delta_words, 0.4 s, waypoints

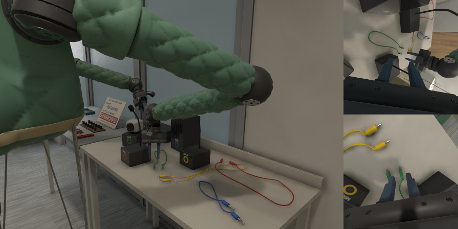R -82 470 1085, -1 100 0, -100 -1 -10, 26. L -130 327 1312, 40 69 -61, 15 -70 -70, 36. Base. Camera 539, 0 24 97, 100 0 0

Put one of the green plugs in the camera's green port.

R right 1 down 56 near 1 tipaway 0 L right 0 B500500500
